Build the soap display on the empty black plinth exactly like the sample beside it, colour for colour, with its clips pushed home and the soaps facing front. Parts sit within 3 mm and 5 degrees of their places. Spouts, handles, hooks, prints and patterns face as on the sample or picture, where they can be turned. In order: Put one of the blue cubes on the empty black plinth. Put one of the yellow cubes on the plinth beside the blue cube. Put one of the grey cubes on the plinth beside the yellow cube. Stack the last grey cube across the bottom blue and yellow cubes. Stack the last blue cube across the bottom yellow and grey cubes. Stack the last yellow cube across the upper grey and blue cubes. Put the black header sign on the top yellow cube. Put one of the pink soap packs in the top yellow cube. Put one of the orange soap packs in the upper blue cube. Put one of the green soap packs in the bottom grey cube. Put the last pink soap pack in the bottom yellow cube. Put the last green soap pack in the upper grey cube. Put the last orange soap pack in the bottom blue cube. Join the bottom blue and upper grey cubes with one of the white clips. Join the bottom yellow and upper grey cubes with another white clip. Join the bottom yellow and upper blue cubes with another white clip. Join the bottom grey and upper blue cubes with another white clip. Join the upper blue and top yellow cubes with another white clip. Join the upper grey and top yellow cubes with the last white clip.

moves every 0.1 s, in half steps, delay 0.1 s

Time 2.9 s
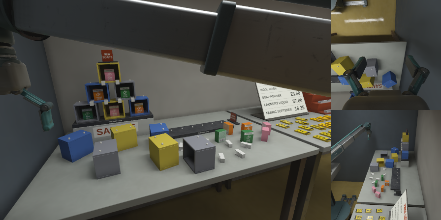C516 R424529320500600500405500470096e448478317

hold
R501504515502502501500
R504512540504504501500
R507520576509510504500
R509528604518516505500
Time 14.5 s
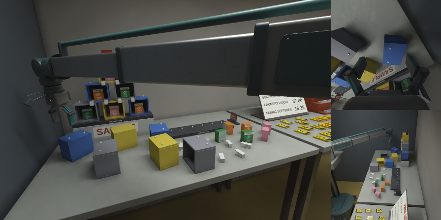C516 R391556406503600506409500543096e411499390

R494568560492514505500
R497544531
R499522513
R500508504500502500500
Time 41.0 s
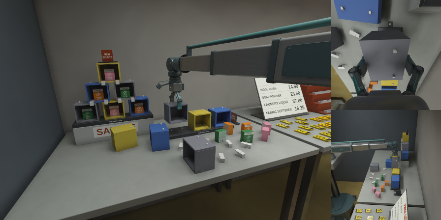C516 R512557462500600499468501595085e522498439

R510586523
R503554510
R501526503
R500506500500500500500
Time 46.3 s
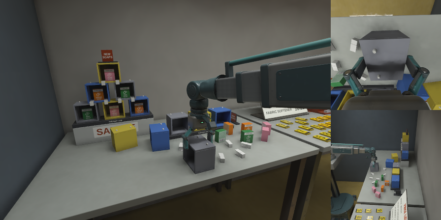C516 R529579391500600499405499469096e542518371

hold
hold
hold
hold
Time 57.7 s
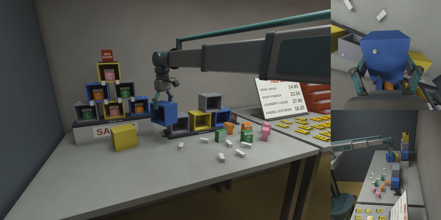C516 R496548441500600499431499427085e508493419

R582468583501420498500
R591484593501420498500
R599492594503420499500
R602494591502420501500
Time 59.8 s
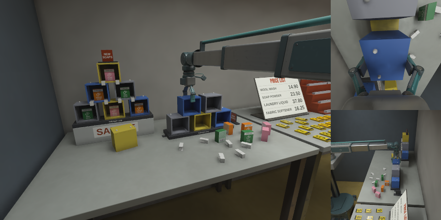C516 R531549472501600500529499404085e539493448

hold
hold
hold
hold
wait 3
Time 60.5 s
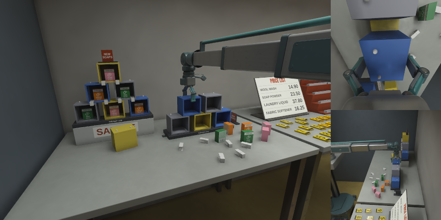C516 R531549472501600500529499404096e539493448

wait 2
R498472499
R491446496500496500500
R455440483501488503500
R417456464499482502500
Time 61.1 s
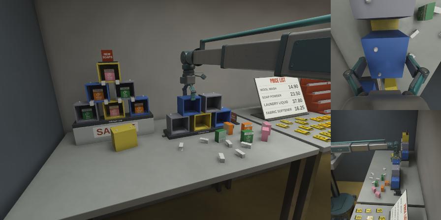C516 R531546472501600500530499404096e539490448

R390490445499484502500
R381516435500492500500
R380536433
R379544436
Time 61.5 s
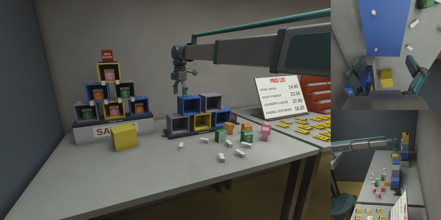C516 R516542464500600500537500407096e526486442

R375546441500498500500
R373546445500496500500
R372544449499494502500
R371542451499494502500
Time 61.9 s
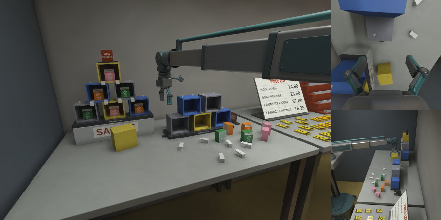C516 R495549454500600500538500408096e508493433

R369542452499492502500
R369542452500492500500
R368540454500490500500
R368540454500490500500
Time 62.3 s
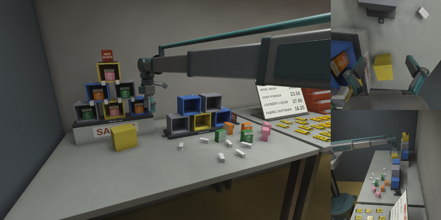C516 R473556446500600500542500409096e488499427

R368540454499490502500
R373542456499492502500
R396544464499494502500
R425546473500494500500
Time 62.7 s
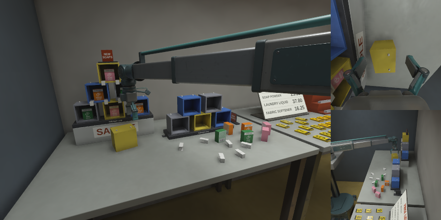C516 R451563439500600500547500412096e468505421

R458536486
hold
R494506498
hold
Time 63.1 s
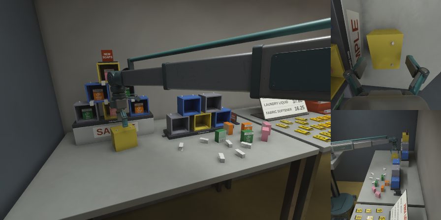C516 R442569436500600500549500413096e459511418

hold
R500520500
R500540500
R498556499
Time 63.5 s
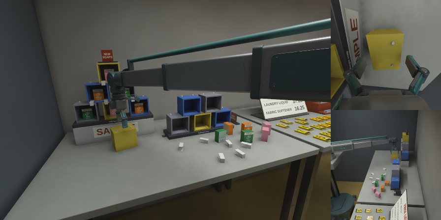C516 R441570436500600500549500413096e459511418

R498556499
R501540498
R500520500
hold
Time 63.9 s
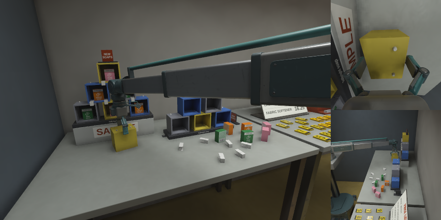C516 R441579435500600500549500413096e459519418

R500502500501502503483
hold
R500500500500500500500
R500500500
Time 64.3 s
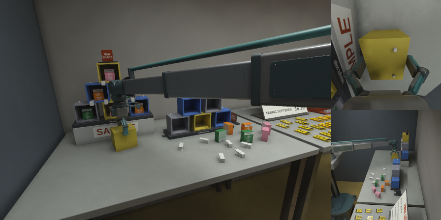C516 R441579436499600500549501413093e459520418

hold
R500500500500500500500
hold
R500502500500500500493
R500500500500500500504
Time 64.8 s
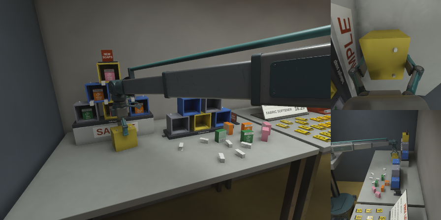C516 R441579436499600500549500413085e459520418

hold
hold
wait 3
R504474501500504500500
R510446502500510500500
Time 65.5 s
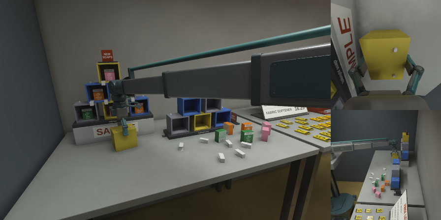C516 R441579436499600500549500413085e459520418

R529422507500530500500
R551416513500552500500
R566420519498570499500
R571424521498578499500
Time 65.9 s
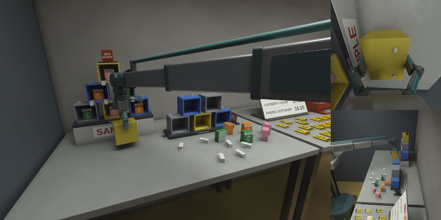C516 R445569436499600500536500407085e463511418

R574428520500580500500
R576430520500580500500
R576430520500580500500
R578430521500580500500
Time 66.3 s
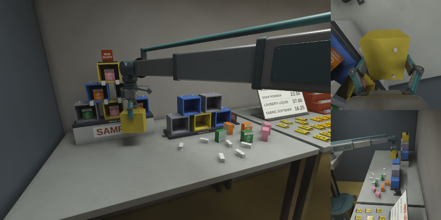C516 R457557440499600500492500400085e474500421

R578428521500582500500
R579430522500582500500
R581430524500582500500
R584430526500580500500
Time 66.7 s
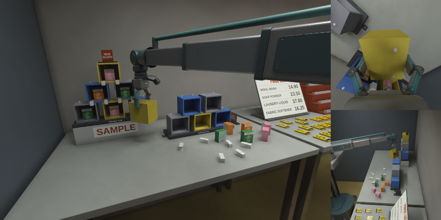C516 R470545443499600501447500415085e486489423

R586430527500580500500
R589430525500580500500
R592432527498580499500
R596432530498580499500
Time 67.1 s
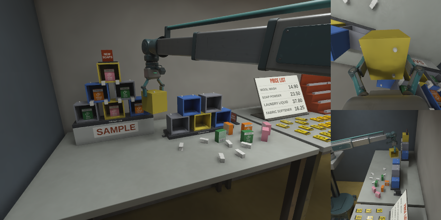C516 R484533447499600501415500448085e499479426

R601438532498582499500
R602442537500582500500
R603452539500582500500
R601458543500580500500
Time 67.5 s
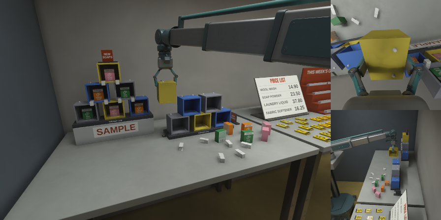C516 R501523453500600500400500492085e513470431

R601466545500580500500
R600474547500580500500
R599480549500580500500
R598484551500580500500
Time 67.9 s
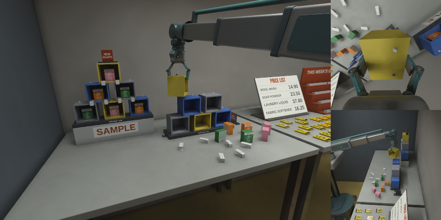C516 R517517460499600500407499537085e528465437

R598490552500580500500
R595494554500582500500
R597498554500582500500
R593504553498578499500
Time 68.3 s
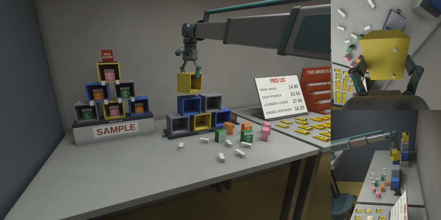C516 R534515468499600500434499575085e542463445

R573522543498562499500
R551538530501542498500
R526536516501522498500
hold
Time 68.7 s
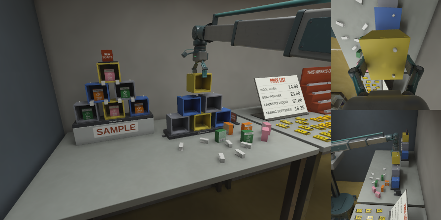C516 R547518476500600500467500594085e554465452

hold
hold
hold
R500506500
R499512502
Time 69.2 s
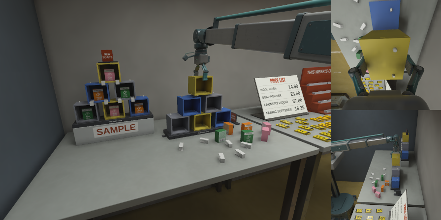C516 R548520477500600500471500596085e555468453

R499516502
R499514502
R499510502
hold
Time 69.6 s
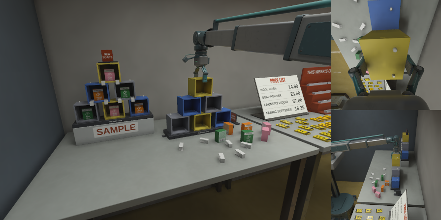C516 R548523477500600500471500596085e555470453

R500502500
R500502500500500500500
hold
hold
R500502500500500500511
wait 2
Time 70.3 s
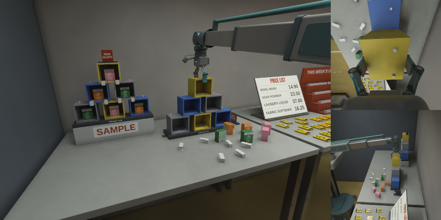C516 R548523477501600500471501596085e554470453

hold
hold
hold
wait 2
R502472501
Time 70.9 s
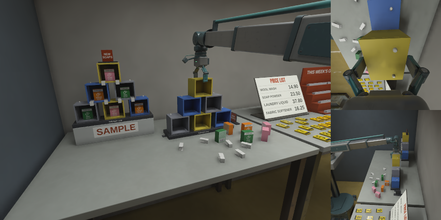C516 R548523477501600500471501596096e554470453

R509450504500494500500
R541446522500474500500
R576464542500452500500
R606492560500434500500
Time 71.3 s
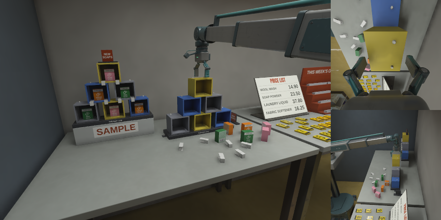C516 R551517478501600500463500593096e556465454

R618512567500426500500
R618536562500424500500
R611556556500426500460
R598582546500432500460
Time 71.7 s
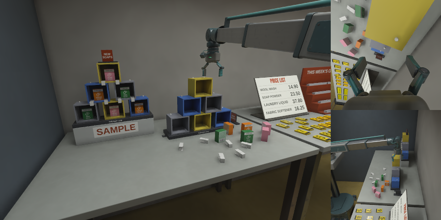C516 R570519489500600500429500571096e572465463

R588598538500438500460
R582610532500442500500
R580610531500444500460
R582610532500444500460
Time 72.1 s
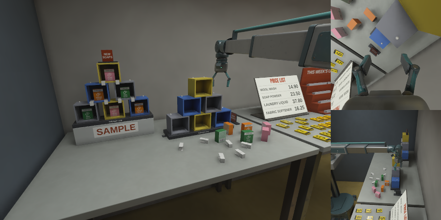C516 R585535495500600500409500541068e586478470

R582610532502444501468
R584608532502444501500
R584608532500444500500
R585606535500442500500
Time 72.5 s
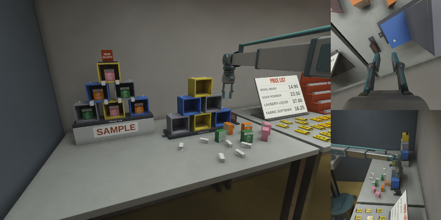C516 R597551500499600500401499514029e598495475

R581604533501444498500
R567596526501456498500
R545582517503470499500
R524554509500484500500
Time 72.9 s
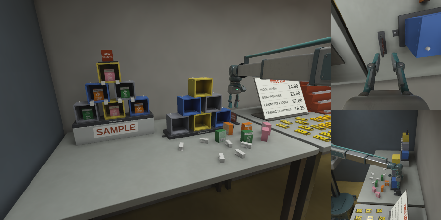C516 R612570505500600500402500481029e610510480

hold
hold
hold
hold
R500520500
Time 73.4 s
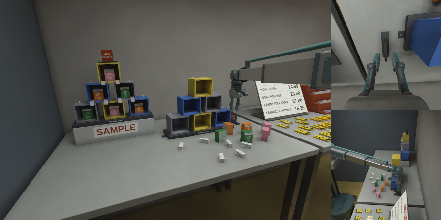C516 R614575506500600500403500476029e613516481

R499542502
R499560502
R499560502
R498544499
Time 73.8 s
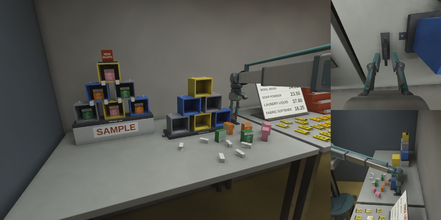C516 R614582506500600500403500476029e613521482

hold
hold
R500502500502500501471
hold
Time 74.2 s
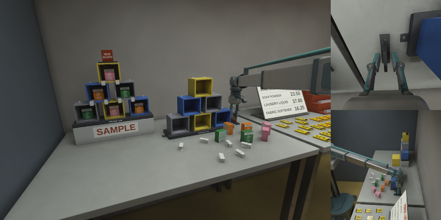C516 R614586506500600500403500476029e613526482

hold
hold
hold
hold
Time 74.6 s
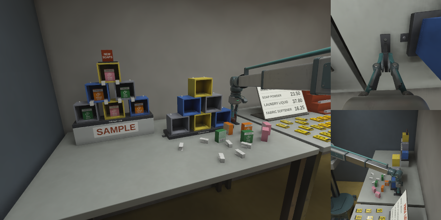C516 R614586506499600501403500476007e613526481

hold
hold
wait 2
R498472499500498500500
R494442498500494500500
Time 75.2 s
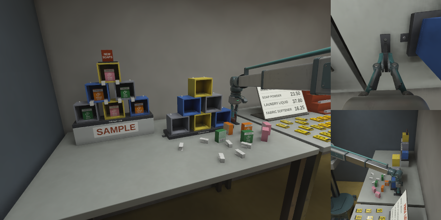C516 R614586506499600500403500476007e613526481

R481408493500480500500
R468388488501468498500
R460380482501458498500
R456378481500452500500
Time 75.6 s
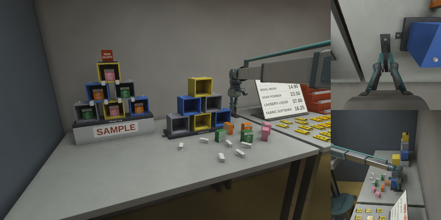C516 R610571505500600501407500464007e611515480

R454378480500450500500
R451380481500450500500
R450378481500450500500
R450378481500450500500
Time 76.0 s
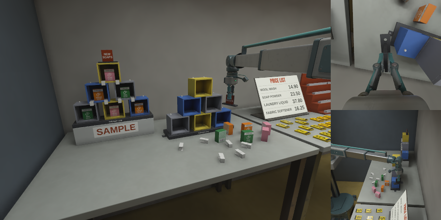C516 R603551502500600501420500440007e604497477

R450380481500450500500
R446380479500452500500
R440380479500452500500
R437380476498452499500
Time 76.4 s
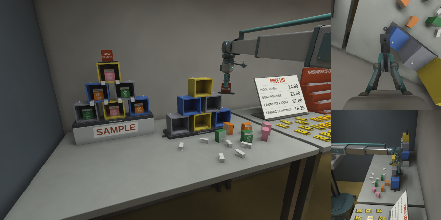C516 R594531499500600501441501420007e596479474

R430382475498450499500
R422386474498452499500
R413398471500452500500
R406412466500452500500
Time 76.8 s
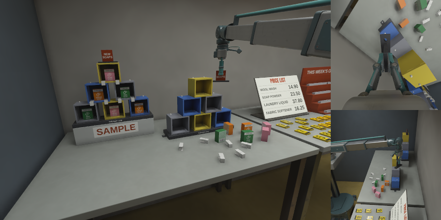C516 R582511495500600500465500406007e586461471

R403432463500452500500
R403448463500450500500
R405462462499450502500
R408472460499450502500
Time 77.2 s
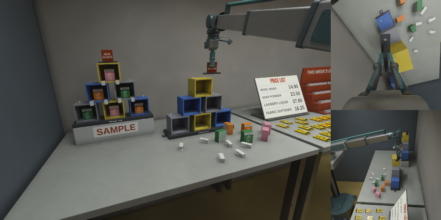C516 R566500489500600501493501400007e572450465

R410482461499452502500
R416492461500454500500
R432516470500462500500
R453534478500474500500
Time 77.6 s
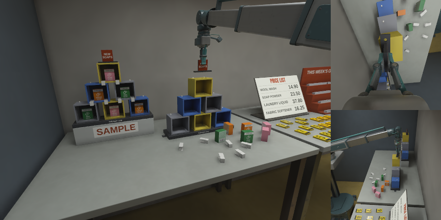C516 R551497483500600500520500402007e559447460

R475536488499486502500
hold
hold
hold
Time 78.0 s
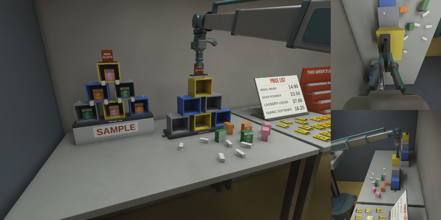C516 R547502481499600500529500404007e554451457

hold
R501508503499500497500
R500514504499498497500
R499520504
R499518504
